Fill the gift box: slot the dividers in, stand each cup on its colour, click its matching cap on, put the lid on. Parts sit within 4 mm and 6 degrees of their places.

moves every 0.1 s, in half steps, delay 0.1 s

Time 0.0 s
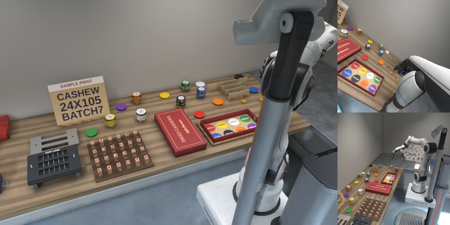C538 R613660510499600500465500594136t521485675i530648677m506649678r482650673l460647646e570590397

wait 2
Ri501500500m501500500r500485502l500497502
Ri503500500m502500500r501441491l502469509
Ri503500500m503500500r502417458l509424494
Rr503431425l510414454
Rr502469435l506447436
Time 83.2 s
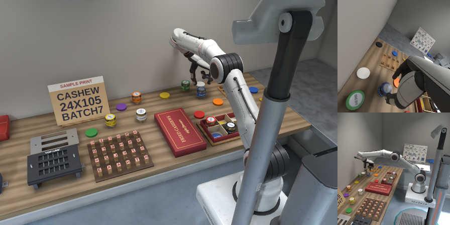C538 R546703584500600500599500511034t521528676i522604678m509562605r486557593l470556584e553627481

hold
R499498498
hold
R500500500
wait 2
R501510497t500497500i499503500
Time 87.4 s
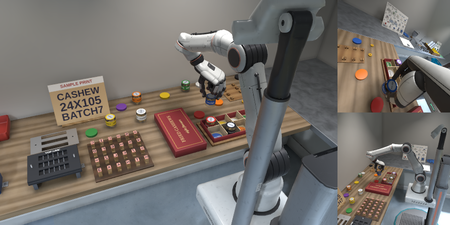C538 R553696537499600502594501466026t521533676i522598678m509563590r486559581l469559573e562601455

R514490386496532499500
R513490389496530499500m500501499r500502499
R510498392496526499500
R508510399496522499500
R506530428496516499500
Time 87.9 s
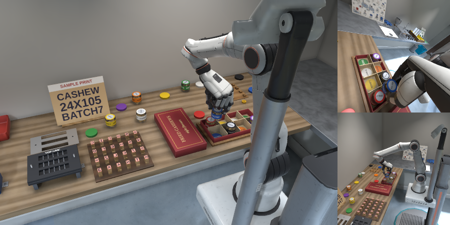C538 R556694507499600502582502443027t521533676i522598678m509564589r486561580l469560572e569592437

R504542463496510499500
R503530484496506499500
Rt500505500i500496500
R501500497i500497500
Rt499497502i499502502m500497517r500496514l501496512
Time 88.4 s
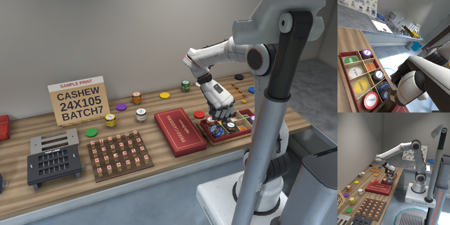C538 R557701499500600501578500437012t522543675i523588676m509564589r486561580l469560572e571591434

Rt499499502i499501502
Rt499501501i499499501
R502498499t500497500i499504500m499501503
R502490499t500491500i500511500
R502482499t500485500i500517500
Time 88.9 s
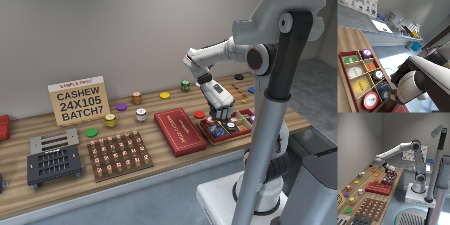C538 R557701499500600500578500437014t521541677i522591678m509562606r486557594l470555584e571591434

R502480499t500487500i500514500
R501480497
R499482498
R500484500
R502490499
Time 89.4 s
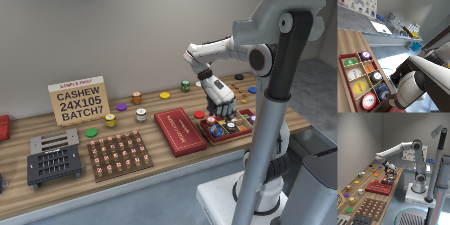C538 R557695499500600500578500437037t521526677i522607678m508562605r486557594l470555584e572590432

R502496499
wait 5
R502500499
hold
hold
hold
R494502502492482503500t500501500i499499500
R488506502485464505500
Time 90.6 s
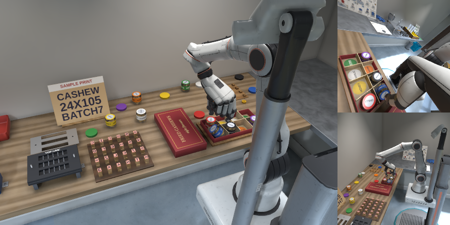C538 R557695499500600500578500437038t521526677i522607678m508562605r486557594l470555584e572590432

R486506503481458507500i500499500
R489506504481458505500t500501500
R491504503482458502500
R488504502482458502500
R489504504483460500500
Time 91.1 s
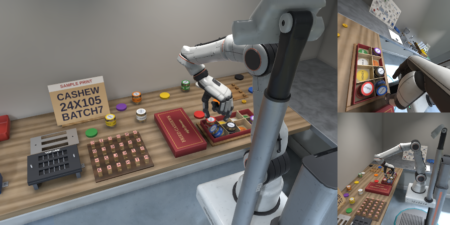C538 R553696499499598482596496472036t521527677i522607678m508562605r486557594l470555584e569591434

R489506504482460498500
R486506503482460498500
R486504503483460495500
R485504501483460493500
R485506501483460493500
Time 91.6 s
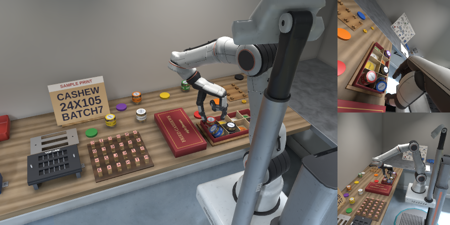C538 R550698500511594466599492512036t521527677i522607678m508562605r486557594l470555584e564593437

R487506500485460493500
R487506498486460490500
R485506499485460488500
R485506499487460488500
R487506498489460487500
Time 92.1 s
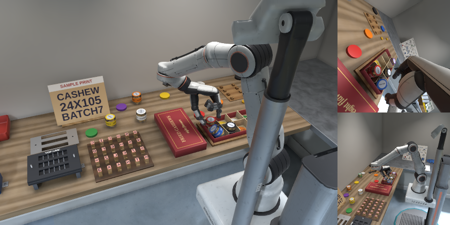C538 R547699500534585460586488550036t521527677i522607678m508562605r486557594l470555584e559594438

R488508496489460487500
R488510496490460484500
R488512496492462484500
R490514495494462483500
R494514494494460483500
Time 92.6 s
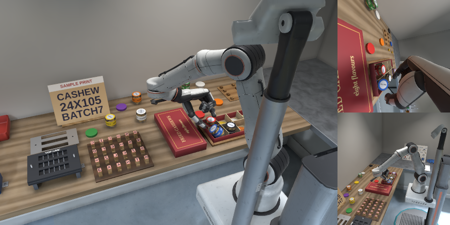C538 R544701500560574470558484580036t521527677i522607678m508562605r486557594l470555584e554595436

R495514493496462484500
R499516492496464484500
R508522493498472488500
R515524495500484494500
R511516496
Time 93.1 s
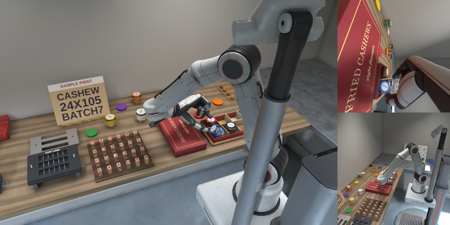C538 R544706499578562492525481595036t521527677i522607678m508562605r486557594l470555584e551595432

R506504498500498500500
hold
R502498499
R502500499
R508504499501502502500
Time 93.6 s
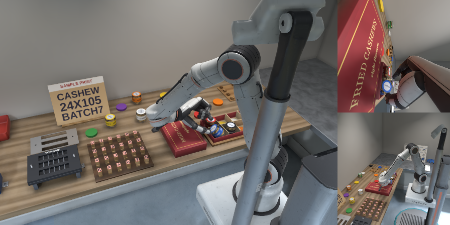C538 R545708499579561494522481596036t521527677i522607678m508562605r486557594l470555584e550595432

R515510499
R517512500501502502500
R517512500
R516512498501500502500
R516512498499500503500
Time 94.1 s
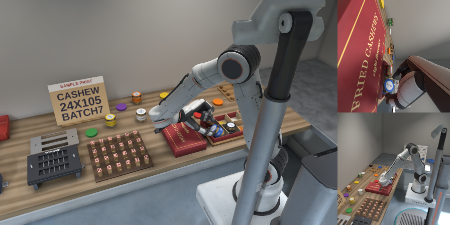C538 R549711499578562493523481595036t521527677i522607678m508562605r486557594l470555584e551596433

R515508499
R510506498
hold
R504500499
hold
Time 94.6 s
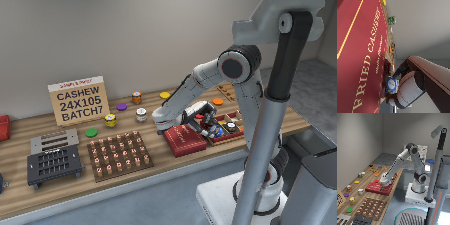C538 R551713499578562493523481595036t521527677i522607678m508562605r486557594l470555584e551596433

hold
Rt500503500i500497500
R503500501502502499500t500505500i500494500
Rt500505500
Rt500504500i499494500
R502498499t500504500i499494500
Rt500504500i500498500
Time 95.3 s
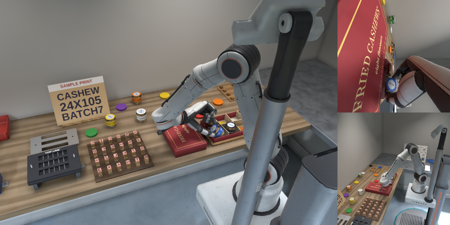C538 R551713499578562493524481595028t521532677i522601678m508562605r486557594l470555584e551596434

Rt500503499i500495499
R502498499t501508498i501490497m500500496r500500496l501501497
R502490499t501511498i501486497l501501496
R499482498t501512498m500500495r500500496
R499474498t500513498m500500495r500500496l501501496
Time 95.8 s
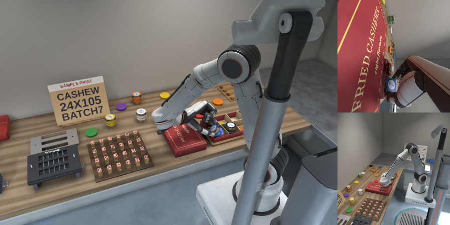C538 R551712499578562493524481595026t522533676i522598678m509562602r486558591l470556582e551595433

R500468500r500500496
R500464500498498501500m500500496r500501496l500501497
R500464500m500500496r500501496l500501497
R502466499500500500500
R500472500m500500496r500501496l500501497
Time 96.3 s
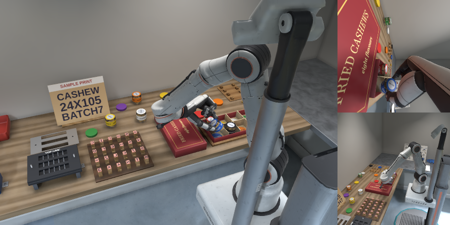C538 R551704499578563493523481595025t521533677i521599678m509562595r486558585l470558577e557593429

R500482500
R502494499m500501497r499501497l500501497
hold
Rm500502498r499502498
R502498499500502500500
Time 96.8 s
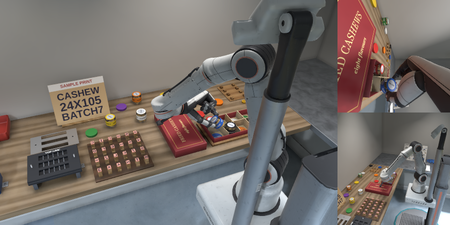C538 R551700499578563493524481595026t521533677i521599678m509563590r486559580l469559572e559592428

R503496503501512504500
R507494508502522510500
R510494509501528515500
R510492509503532514500
R510492509505534513500
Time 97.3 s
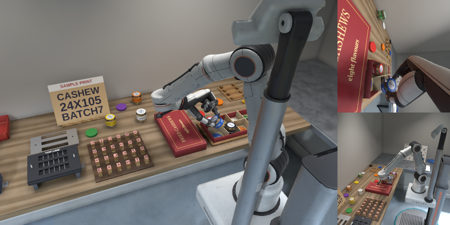C538 R551699499572568482539483591027t521533677i521599678m509564589r485561579l469559572e559592430

R512492509505536515500
R513492506508538516500
R515492505508540516500
R516494503510542516500
R516494503512542515500
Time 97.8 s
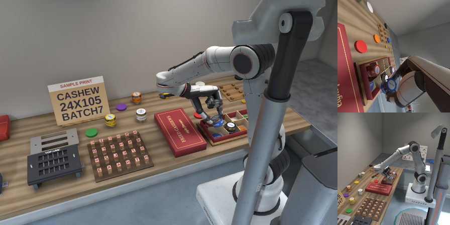C538 R553698501551579465570486570027t521533677i521599678m509564589r485561579l469559572e560593435

R515496501514542514500
R515496501516544514500
R514498497516544514500
R513498495517544511500
R513500495518544508500
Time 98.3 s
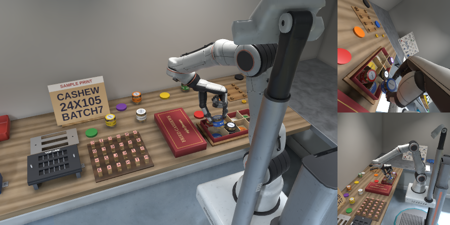C538 R555698501522589461594491533027t521533677i521599678m509564589r485561579l469559572e564593437

R512500493518542508500
R510500492517542507500
R508502493517542505500
R506504494516540503500
R505504492518536502500
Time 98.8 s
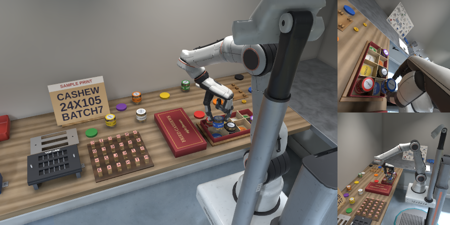C538 R556699500501596472600497491027t521533677i521599678m509564589r485561579l469559572e569592435

R505504492517534500500
R504504492515532499500
R502502493513528500500
R502502493510524498500
R501500496506514500500
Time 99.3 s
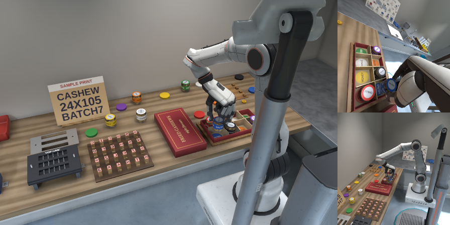C538 R557701499494599489591501459027t521533677i521599678m509564589r485561579l469559572e571591433

R502500499
R502498499498500501500
Rt499512497
hold
R502502499
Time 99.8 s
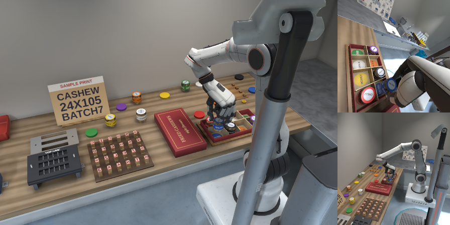C538 R557701499494599491588502453027t521533677i521599678m509564589r485561579l469559572e571591433

R502516499
R502530499501500502500
R502538499
R502542499
R502534499
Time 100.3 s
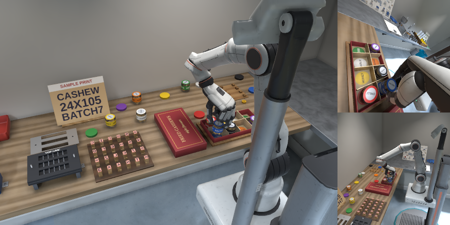C538 R557707499493599491588502453027t520533676i521599678m509564589r485561579l469559572e570591435

R502522499
R502512499
hold
hold
Rt501509498i502491498
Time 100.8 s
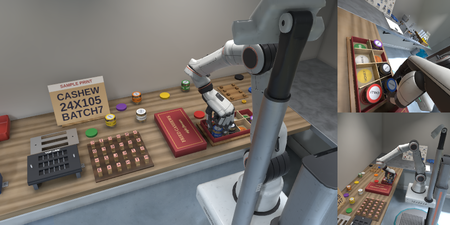C538 R557713499493599491588502453027t520533676i521599678m509564589r485561579l469559572e569592438

R502498499500502500500t500503500i500497500
Rt500499500i500501500
Rt500499500i500501500
R499496498t500498500i500502500
R499490498500498500500t500498500i500502500
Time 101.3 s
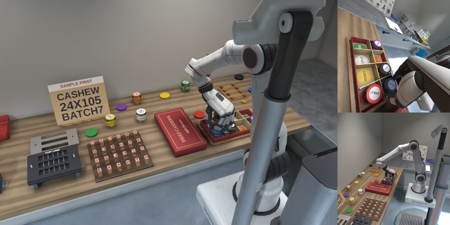C538 R557713499493599491588502452029t520532676i521600678m509564589r485561579l469559572e569592438

R502478499t500497500i500503500
R502466499i500503500m500499504r500499502l500499502
R502454499t501499500m500498509r501495505l501496504
R501450497m500497511r501498509l500499506
R501468497m500499510r501499505l500499504
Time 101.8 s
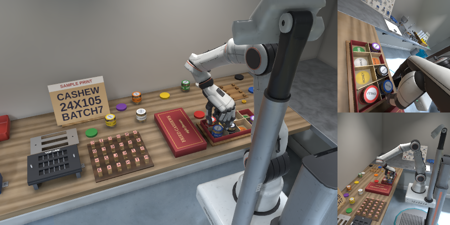C538 R557706499493599491588502453033t520529676i521604678m509563593r486558582l469558574e571591435

Rm500500503r500500503l501499508
R500500500m500500503r499500503
Rt501500501m500500503r499500503l501498504
Ri500501500r500500503l500500501
Rt522508501i500516500m500499507r500500503
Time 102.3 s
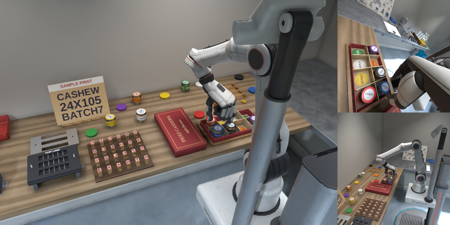C538 R557702499493599491588502453033t520529676i521605678m509561603r486557590l470555584e571591433

Rt558537489i501547493m498517547r499500526l501499506
Rt572567467i508575477m495579573r494536570l496510541
Rt550586445i513572466m497642539r488608568l481558563
Rt499586436i512543474m500635489r491638523l467606536
Rt482554459i509517486r495603480l476601497
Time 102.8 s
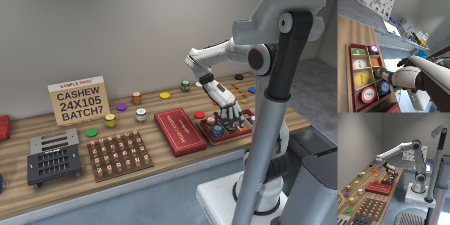C538 R557702499493599491588502453046t600593646i528681658m504641680r480596665l464568630e571591433

Rt488520484i505509491m501515488l494553480
Rt500497504i498491509m500487510r500513488l501517486
R502500499t498478516i488449534m499433530r501472518l503497503
Rt482460519i487401539m500374502r505405522l510446520
Rt464444510i493390520m502376453r509365477l522396495
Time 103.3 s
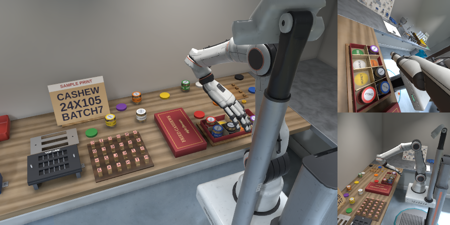C538 R557702499493599491588502453027t585638615i532683658m506689667r475695649l442667628e571591433

Rt454443493i498430502m504424434r509398428l523402453
Rt466459489i501470496m502478457r504457432l506447440
Rt482478492i500492498m501496487r502495469l507490467
Rt496493497i500496499m500499497r501500493l504501489
R504500499t497496498i501493498m500500493l502501496
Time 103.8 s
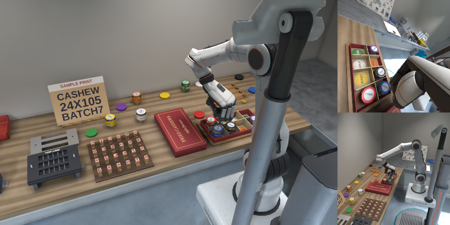C538 R557702499493599491588502453000t533566616i524575679m508562612r485557596l467554589e571591433

R518502496502506499500i500497499m500499497
R531504491502512499500i501495499m500500496
R531506491502522499500l500500499
R523506494503530497500
R519506493504532494500m500500499
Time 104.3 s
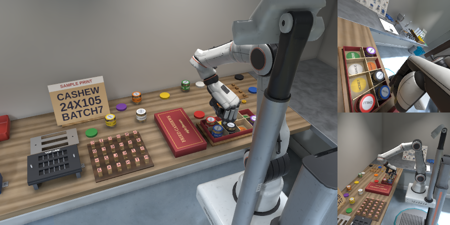C538 R562703498493599493583502445000t530562614i525568677m509562606r486557594l468555585e573590432

R519506493504532494500
R519506493502532495500
R519506495502534495500
R518504496502534495500
R519506493502532495500
